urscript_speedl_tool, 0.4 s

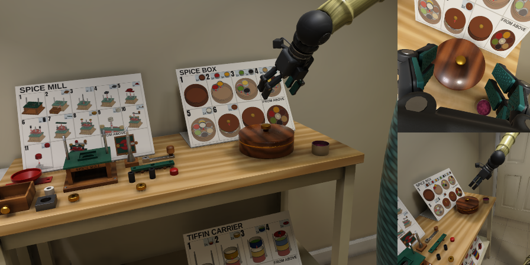R 226 211 1008, -26 76 59, 92 2 39, 90. Camera 426, -2 31 95, 100 7 0

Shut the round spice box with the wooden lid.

halt
